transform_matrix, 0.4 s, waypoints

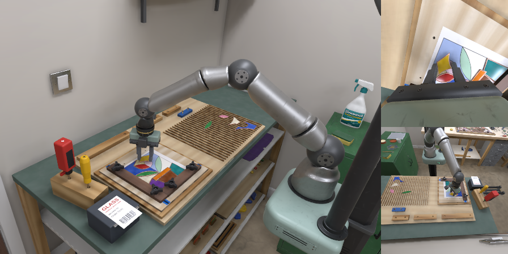R 626 252 55, 0 0 -100, -87 -49 0, 36. Base. Camera -21 929 762, 47 -72 -51, -80 -59 8
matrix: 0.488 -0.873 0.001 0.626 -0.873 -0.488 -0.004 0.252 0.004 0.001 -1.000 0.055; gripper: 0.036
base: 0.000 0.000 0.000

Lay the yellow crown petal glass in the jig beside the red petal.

matrix: 0.488 -0.873 0.002 0.626 -0.873 -0.488 -0.004 0.252 0.004 0.000 -1.000 0.051; gripper: 0.051
